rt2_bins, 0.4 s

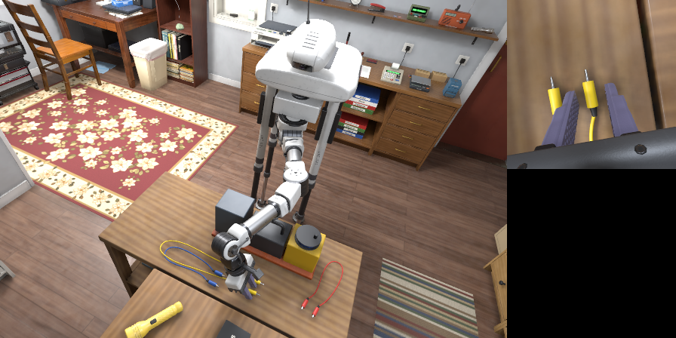R 923 74 875, 1 43 -90, 100 -2 0, 31. Base. Camera 1344 148 1807, -71 -19 -68, -34 94 9

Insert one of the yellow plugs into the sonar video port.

0 128 128 128 128 127 128 255 128 128 128
